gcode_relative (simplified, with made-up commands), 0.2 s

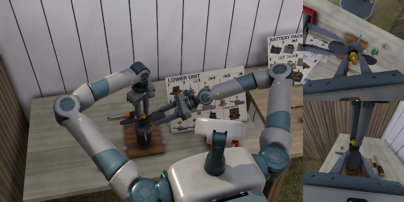R 558 62 1035, 12 90 -42, 99 -13 0, 54. L 566 125 1076, 1 0 -100, -46 89 0, 34. Camera -557 356 2287, 69 -17 -70, -27 -96 -3

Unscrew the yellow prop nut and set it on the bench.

T2 G91 G1 X0.0 Y0.0 Z0.0 A0.0 B0.0 C23.7 S0.0
